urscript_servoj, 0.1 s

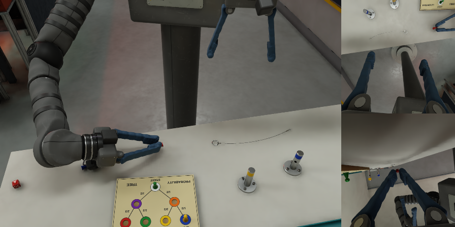R joints 54 22 -63 65 -87 102 -124, 489 20 38, -49 79 -36, -85 -53 0, 7. L joints 96 53 -68 130 -121 138 -148, 358 212 265, 0 0 -100, 6 -100 0, 124. Camera 931 179 634, -68 -17 -72, -21 98 -3
servoj([0.9401, 0.3817, -1.0963, 1.1359, -1.5247, 1.7766, -2.1596]) # right
rq_move(241) # right
servoj([1.6747, 0.9268, -1.1846, 2.2727, -2.1204, 2.4037, -2.5808]) # left
rq_move(0) # left

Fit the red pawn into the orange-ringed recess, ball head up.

servoj([0.9473, 0.3879, -1.0913, 1.1537, -1.5211, 1.7784, -2.1424]) # right
rq_move(240) # right
